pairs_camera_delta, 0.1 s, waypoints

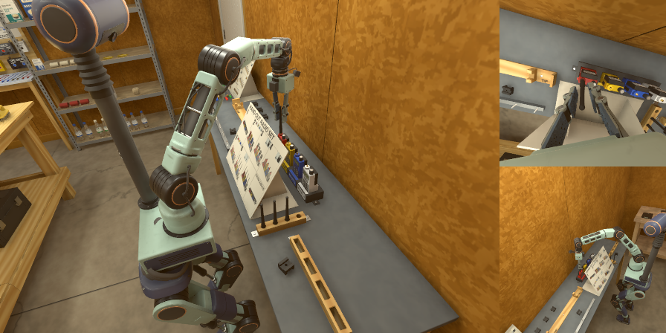R 134 -216 1124, 8 79 61, 71 38 -59, 26. Base. Camera 1590, -9 -79 -61

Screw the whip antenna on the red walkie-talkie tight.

position x=+0 y=+7 z=+6 rotation rx=-2.0 ry=-22.1 rz=-17.1 | base forward=+0 left=+0 turn_left=+0.0
